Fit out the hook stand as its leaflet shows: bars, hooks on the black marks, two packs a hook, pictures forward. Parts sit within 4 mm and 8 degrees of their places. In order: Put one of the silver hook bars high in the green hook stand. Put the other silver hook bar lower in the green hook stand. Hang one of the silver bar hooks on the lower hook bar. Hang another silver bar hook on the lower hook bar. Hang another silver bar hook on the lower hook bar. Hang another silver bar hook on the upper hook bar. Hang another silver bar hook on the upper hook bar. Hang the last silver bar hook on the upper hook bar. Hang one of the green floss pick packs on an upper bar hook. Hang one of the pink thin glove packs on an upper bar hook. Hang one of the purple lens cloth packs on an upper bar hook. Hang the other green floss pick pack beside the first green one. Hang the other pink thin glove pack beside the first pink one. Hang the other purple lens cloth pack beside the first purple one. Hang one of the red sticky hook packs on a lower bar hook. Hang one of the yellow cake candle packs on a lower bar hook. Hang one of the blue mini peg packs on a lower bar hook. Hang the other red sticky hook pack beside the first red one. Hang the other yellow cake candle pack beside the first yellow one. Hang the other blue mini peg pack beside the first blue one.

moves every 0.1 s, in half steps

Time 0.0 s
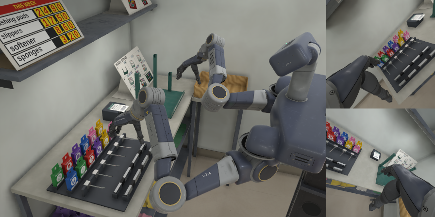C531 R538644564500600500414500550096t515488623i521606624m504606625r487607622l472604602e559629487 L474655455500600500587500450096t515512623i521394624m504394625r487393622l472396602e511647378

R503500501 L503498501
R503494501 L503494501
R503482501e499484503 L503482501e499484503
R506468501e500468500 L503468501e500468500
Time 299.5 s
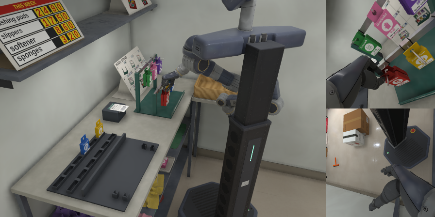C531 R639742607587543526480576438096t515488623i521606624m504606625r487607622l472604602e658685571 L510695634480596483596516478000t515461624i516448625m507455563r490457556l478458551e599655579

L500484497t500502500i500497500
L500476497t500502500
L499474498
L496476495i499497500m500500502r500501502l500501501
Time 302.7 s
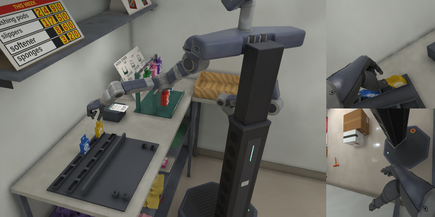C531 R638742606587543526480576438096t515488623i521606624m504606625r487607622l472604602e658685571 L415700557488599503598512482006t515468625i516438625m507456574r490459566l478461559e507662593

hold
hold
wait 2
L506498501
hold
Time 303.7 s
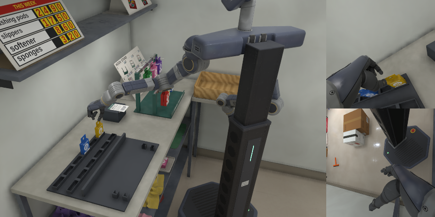C531 R638742606587543526480576438096t515488623i521606624m504606625r487607622l472604602e658685571 L416702557488599503598512482006t515468625i516438625m507456574r490459566l478461559e508663593

L504528499
L502526499
L502516499
hold
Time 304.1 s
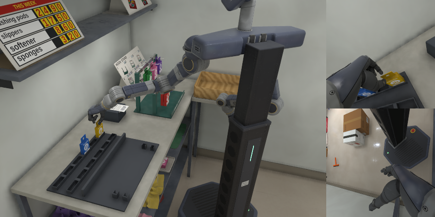C531 R638742606587543526480576438096t515488623i521606624m504606625r487607622l472604602e658685571 L416707557488599503598512482006t515468625i516438625m507456574r490459566l478461559e509665592

L503498500
Lt500495500i500504500
Lt500494500
Lt500494500i500505500
Lt500495500i500505500
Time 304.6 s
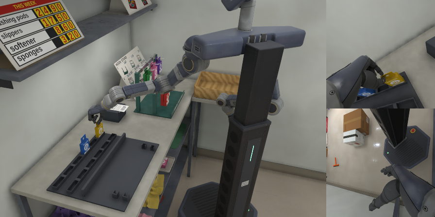C531 R638742606587543526480576438096t515488623i521606624m504606625r487607622l472604602e658685571 L416707557488599503598512482000t515463625i516442626m507456574r490459566l478461559e510665592

Lt500495500i500505500
Lt500495500i501505500
Lt500497499i500503499
Lt501493497i501506497m500501499r500500499l500500499
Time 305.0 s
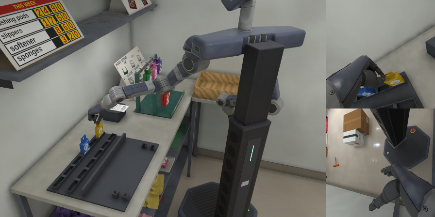C531 R638742606587543526480576438096t515488623i521606624m504606625r487607622l472604602e658685571 L416707557488599503598512482000t515460625i516446626m507456574r490459566l478461559e510665592

Lt501491496i501509496m500500497r500500497l501500497
hold
Lm500500497r500500497
L502494499m500500497r500500497l500500498
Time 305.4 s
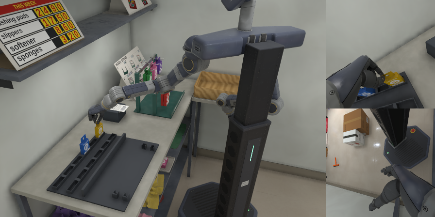C531 R638742606587543526480576438096t515488623i521606624m504606625r487607622l472604602e658685571 L416707557488599503598512482000t515459624i516446625m507456571r490459563l479461557e510665592

L502480499m500500497l500500498
L504460499m500500497r500500497l500499498
L504438499m500500497r500500497l501499498e485474513
L506420501e478466518
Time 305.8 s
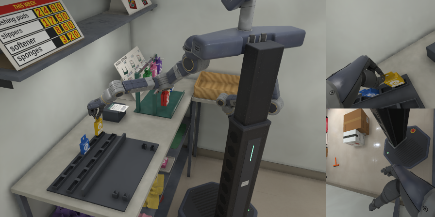C531 R638742606587543526481576438096t515488623i521606624m504606625r487607622l472604602e658685571 L416696558488599503598512482000t515459624i516446625m507456567r491459559l479460554e508662593

L509406505m500500497r500499497l500499498e478464518
L519400510e484464521
L538410520e502470527
L558426529m500499498r499499499l500499499e524482532
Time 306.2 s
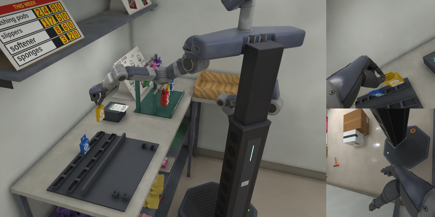C531 R638742606587543526481576438096t515488623i521606624m504606625r487607622l472604602e658685571 L422676561488599503598513482000t515459624i516446625m507456564r491459557l479459552e506655599

L576448538e549496534
L590466545e569508533
L597478547e582516530
L598484549e591516525
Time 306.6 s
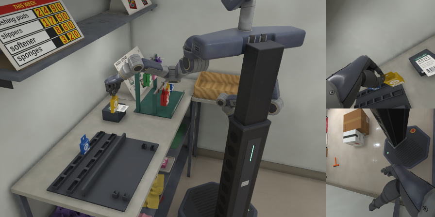C531 R638742606587543526480576438096t515488623i521606624m504606625r487607622l472604602e658685571 L441669571487599503598513482000t515459624i516446625m507455563r490458556l478458551e520656606

L598486549e601516518
L598486549e606514508
L596484550e609512500
L595484551e612510490
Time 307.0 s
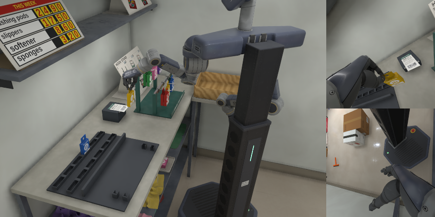C531 R638742606587543526480576438096t515488623i521606624m504606625r487607622l472604602e658685571 L463666583488599503598513482000t515459624i516446625m507455563r490458556l478458551e544660608

L593484552e615508479
L592482554
L591482557
L590484558
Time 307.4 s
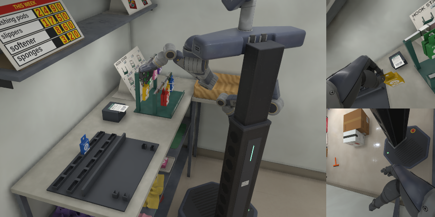C531 R638742606587543526480576438096t515488623i521606624m504606625r487607622l472604602e658685571 L483662595488599503598512482000t515459624i516446625m507455563r490458556l478458551e570662600

L588484559
L587484560
L587488563e564498439
L586490566
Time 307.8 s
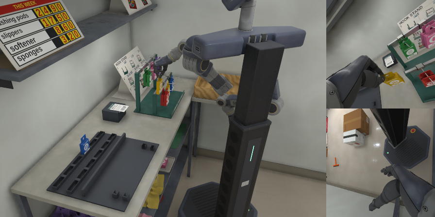C531 R639742606587543526480576438096t515488623i521606624m504606625r487607622l472604602e658685571 L503659609488599502598512482000t515459624i516446625m507455563r490458556l478458551e587663586

L583490569
L580494568
L579500570
L577506574e521488485
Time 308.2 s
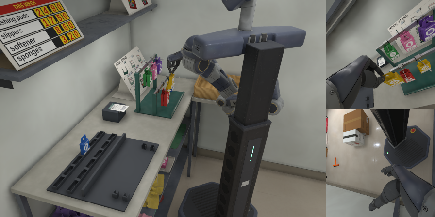C531 R639742607587543526480576438096t515488623i521606624m504606625r487607622l472604602e658685571 L521658625488599502598512482000t515459624i516446625m507455563r490458556l478458551e593663578

L571514576e518486493
L564524577e507490499
L551542577e500498503
L539558575
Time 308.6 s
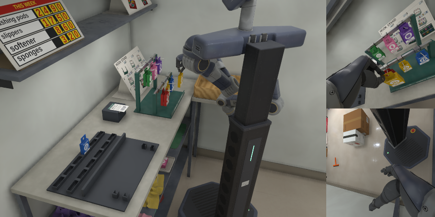C531 R639743607586543526480576438096t515488623i521606624m504606625r487607622l472604602e658685571 L534666643488599502598512482000t515459624i516446625m507455563r490458556l478458551e595661577

L518574566
L500584552
L485586536
L478578524e479522497
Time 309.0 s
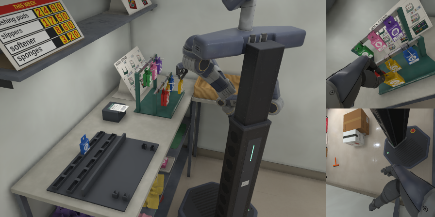C531 R639742607586543526480576438096t515488623i521606624m504606625r487607622l472604602e658685571 L534684654488599502598512482000t515459624i516446625m507455563r490458556l478458551e590665578

L476562512e485516497
L484542506
L490520501
L496504498502500499500
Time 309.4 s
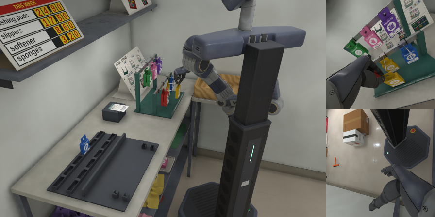C531 R639742607586543526480576438096t515488623i521606624m504606625r487607622l472604602e658685571 L531692656488599502598512482000t515459624i516446625m507455563r490458556l478458551e588668578

hold
L500498497
hold
hold
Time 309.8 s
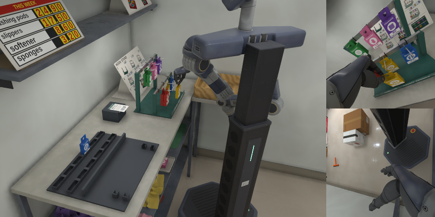C531 R639742606586543526480576438096t515488623i521606624m504606625r487607622l472604602e658685571 L531692656489599502598511482000t515459624i516446625m507455563r490458556l478458551e588668578

L497498497
Lt502492498r500499499
L497500497
hold
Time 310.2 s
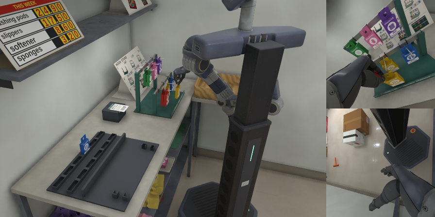C531 R639742607586543526480576438096t515488623i521606624m504606625r487607622l472604602e658685571 L530692655489599502598512482000t515459624i516446625m507455563r490457556l478458551e587668578

hold
L500498497
L493498498502500499500
L483500501503500497500
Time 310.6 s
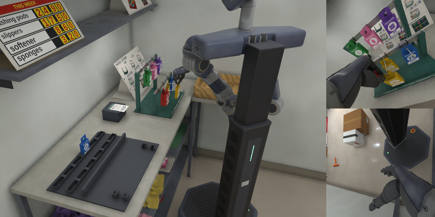C531 R639742607586543526480576438096t515488623i521606624m504606625r487607622l472604602e658685571 L529692656489599503598511482000t515459624i516446625m507455563r490457556l478458551e587668578

L478502502505500496500
L480502501
L478502502
L480504504
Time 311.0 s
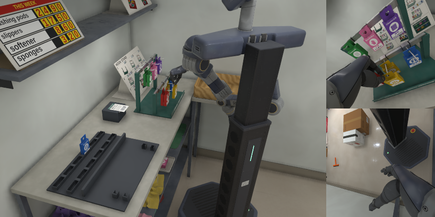C531 R639742607586543526480576438096t515488623i521606624m504606625r487607622l472604602e658685571 L525693657491599505598510482000t515459624i516446625m507455563r490457556l478458551e586668580

L477506506
L470504507
L471502506499502498500
L480502504500504497500
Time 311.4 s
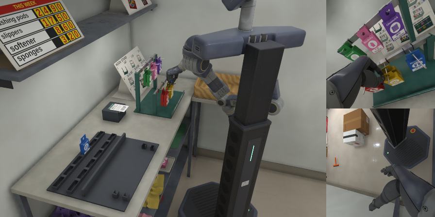C531 R639742607586543526480576438096t515488623i521606624m504606625r487607622l472604602e658685571 L519694659492600504598509481000t515459624i516446625m507455563r490457556l478458551e583668583

L488504502500504497500
hold
hold
L500498497
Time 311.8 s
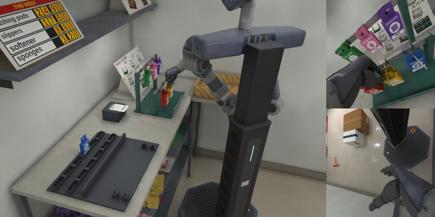C531 R639742606586543526480576438096t515488623i521606624m504606625r487607622l472604602e658685571 L518695659493600504598508480000t515459624i516446625m507455563r490457556l478458551e583668584

hold
Lt501496499i501504499
L500498497t501500500i500501500
L500494497500502500500t500502500i500499500
L500486497t500503500i500497500
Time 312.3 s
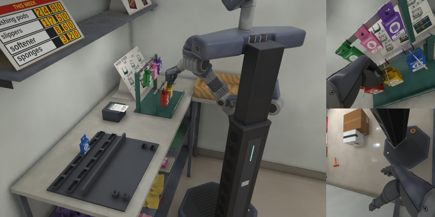C531 R639742607587543526480576438096t515488623i521606624m504606625r487607622l472604602e658685571 L518694659493600504598508479000t515460625i516445626m507455563r490457556l478458551e583668584

L502478499
L500476497
L498474494t500502500m500500503r500501502l500500502e509486511
L497474490m500501506r500502506l501502505
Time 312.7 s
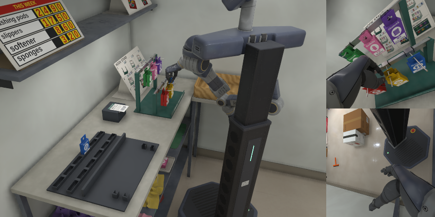C531 R639742607587543526480576438096t515488623i521606624m504606625r487607622l472604602e658685571 L518689659493600504597508479000t515462625i516443625m507455563r490457556l478458551e584666585

L496476477m500501504r500501505l501503505
L490478454m500501506r500501503l501502505
L482480432t500505500i499495500m500501505r500502503l500500503
L474478415m500500505r500502503l500500502
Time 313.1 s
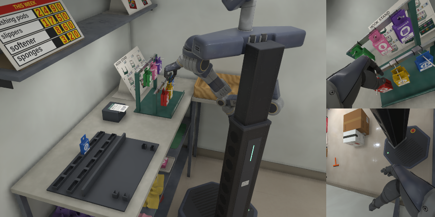C531 R639742607586543526480576438096t515488623i521606624m504606625r487607622l472604602e658685571 L516684649493600504597508479000t515464625i516442626m507457571r490460562l479460557e585668581

L464478407498498501500r500501503l500500502
L459480407m499500502e494518471
L453482409
L449486410r500499501
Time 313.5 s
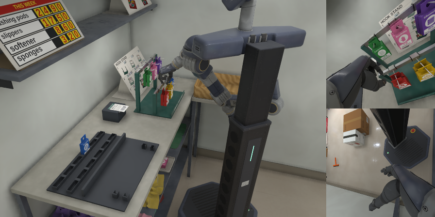C531 R639742606587543526480576438096t515488623i521606624m504606625r487607622l472604602e658685571 L507680629492600504598509480006t515468625i516438626m506456574r490461565l479461559e583672574

L443488412r500499501
L437490415
L434494417498498501500
L432496421500498503500
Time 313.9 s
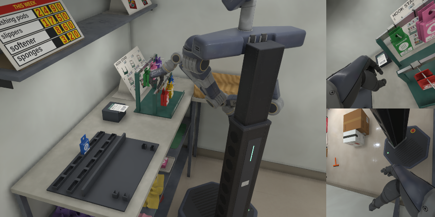C531 R638742606587543526480576438096t515488623i521606624m504606625r487607622l472604602e658685571 L493678611492600504598509480006t515468625i516438626m506456574r490460566l479460559e577677574

L429500424e458510522
L427502425
L426504427
L423508429
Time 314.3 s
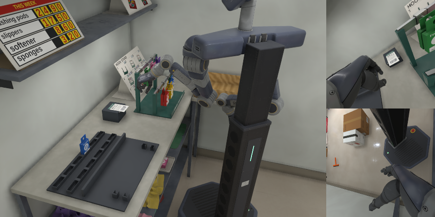C531 R638742606587543526480576438096t515488623i521606624m504606625r487607622l472604602e658685571 L479678596491600504598509480006t515468625i516438626m506456574r490460566l479460559e565679580

L424510431500498503500
L424512431
L424512431
L422514432e418490524
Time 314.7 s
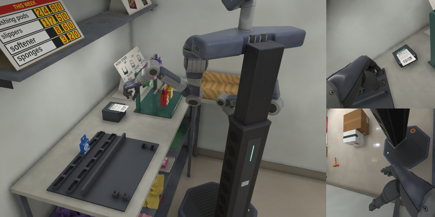C531 R638742606587543526480576438096t515488623i521606624m504606625r487607622l472604602e658685571 L459681579491600504598510481006t515468625i516438626m506456574r490460566l479460559e547679586

L422516432e417488519
L425518432500500503500e418486508
L427520431e419486500
L427520428500498503500e420484494
